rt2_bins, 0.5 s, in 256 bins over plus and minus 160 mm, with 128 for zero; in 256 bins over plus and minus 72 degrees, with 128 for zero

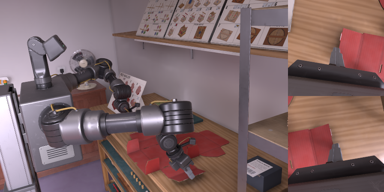R 543 -276 41, 44 -11 -89, 4 -99 14, 0. L 516 281 41, 42 15 -89, 5 -99 -14, 0. Base. Camera 38 -1128 720, 34 89 -30, 92 -38 -9

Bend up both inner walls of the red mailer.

0 128 122 132 128 128 128 254 128 134 133 128 128 128 255 128 128 128
